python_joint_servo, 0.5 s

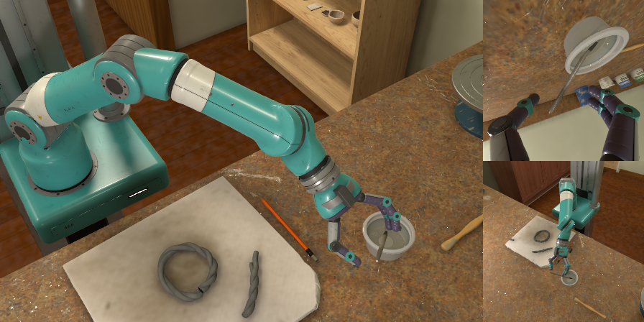R joints -34 48 59 -28 32 -50, 634 340 77, 69 27 -67, -10 95 29, 67, tips 0 -41 120, 10 40 120, -10 40 120. Torso joints 496. Camera 952 -74 791, -59 34 -73, 54 84 -4
arm.servo_j([-0.588, 0.833, 1.028, -0.488, 0.560, -0.864])
arm.gripper.move(0.067)
arm.move_thumb(0.000, -0.041, 0.120)
arm.move_index(0.010, 0.040, 0.120)
arm.move_middle(-0.010, 0.040, 0.120)
torso.move(0.496)

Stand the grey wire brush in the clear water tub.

arm.servo_j([-0.599, 0.690, 1.016, -0.474, 0.738, -0.983])
